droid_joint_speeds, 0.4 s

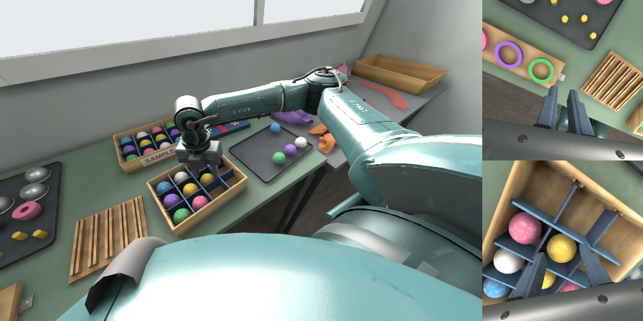R joints 86 32 -93 108 -94 87 -70, 413 -93 59, 0 -1 -100, -56 -83 1, 47. L joints 127 78 -107 112 -76 105 -126, 370 379 224, 0 0 -100, 33 -94 0, 15. Torso joints 409. Base. Head -29 48. Camera 98 -39 455, 58 -33 -74, -49 -87 0

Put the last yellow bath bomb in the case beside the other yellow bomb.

[0.02, 0.00, 0.02, 0.01, 0.02, 0.02, 0.00, 0.57, 0.00, 0.00, 0.00, 0.00, 0.00, 0.00, 0.00, 0.87, 0.000, 0.000, 0.000, 0.000, 0.00, 0.00]
